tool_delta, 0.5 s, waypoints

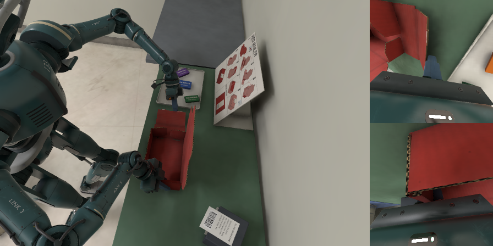R 0 842 336, 58 81 -6, 8 1 100, 9. L 25 834 705, 17 84 -52, 20 49 85, 0. Base. Camera 867, 7 79 61, 100 -8 0

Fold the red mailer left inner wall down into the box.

R503500505502499500498 L487448480500481511531 B500501500
